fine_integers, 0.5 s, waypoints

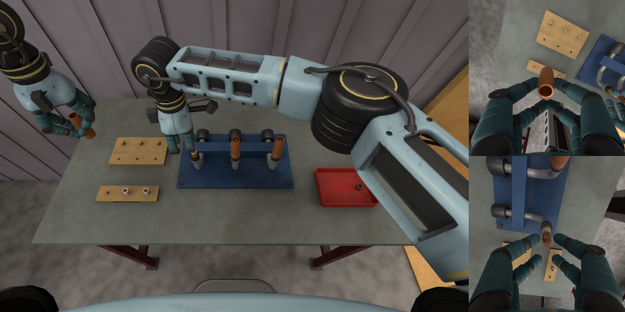R 453 128 184, -1 0 -100, -99 -17 1, 18, tips 18 -17 130, 19 17 131, -19 15 130, -19 -16 130. L 439 338 263, 0 0 -100, 39 -92 0, 16, tips 19 15 130, 19 -17 130, -19 -4 127, -19 5 127. Base. Head 0 57. Camera 125 3 633, 55 0 -84, 0 -100 0
45317,12789,18424,23999,-20175,-38,1790,1810,-1680,13046,1857,1730,13056,-1857,1534,12994,-1857,-1552,12987,43912,33760,26308,30776,6199,-34,1581,1860,1501,12991,1857,-1700,13044,-1857,-423,12652,-1857,519,12651,0,0,0,29,9898

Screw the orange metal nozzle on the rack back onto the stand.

43783,11072,18379,31386,-1139,-41,1839,1810,-1729,13144,1857,1725,13053,-1857,1742,13087,-1857,-1754,13100,43915,33744,26353,30781,6202,-21,131,1860,-1461,11310,1857,2797,9546,-1857,2615,10181,-1857,-2516,10290,0,8,3,36,9896
